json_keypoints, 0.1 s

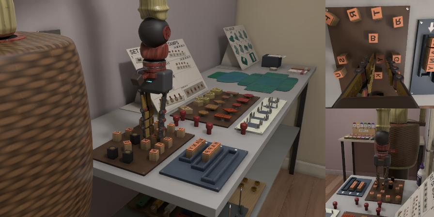R 515 -4 44, 0 0 -100, 7 -100 0, 26. Camera -181 -488 395, 79 52 -32, 55 -84 1
{"arm": {"points": [515.7, -3.7, 163.6, 513.8, 19.2, 43.5, 517.1, -27.0, 43.6]}}

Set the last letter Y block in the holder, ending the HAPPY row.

{"arm": {"points": [516.0, -4.2, 156.0, 514.7, 11.2, 36.0, 516.8, -20.1, 36.0]}}
